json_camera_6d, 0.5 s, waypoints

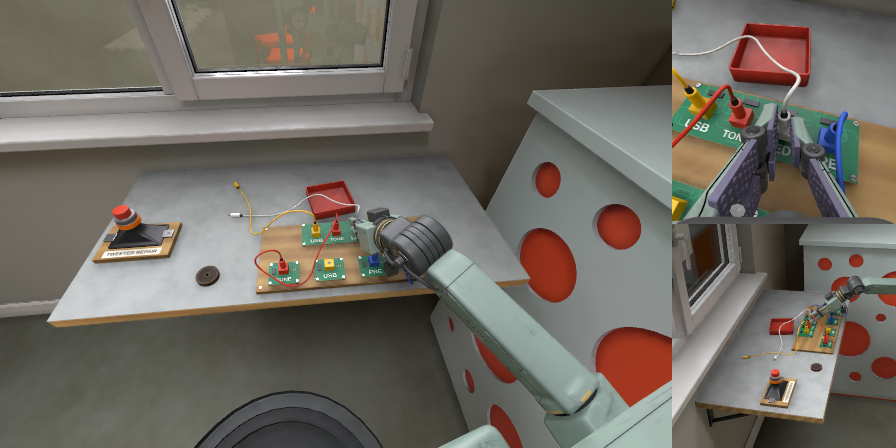R 56 5 654, -28 -11 95, 93 -27 25, 11. Camera 528, 0 -70 -72
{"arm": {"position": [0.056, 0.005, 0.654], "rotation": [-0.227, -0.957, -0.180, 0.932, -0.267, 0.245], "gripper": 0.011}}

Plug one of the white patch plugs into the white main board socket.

{"arm": {"position": [0.056, 0.007, 0.655], "rotation": [-0.230, -0.957, -0.176, 0.932, -0.269, 0.245], "gripper": 0.024}}
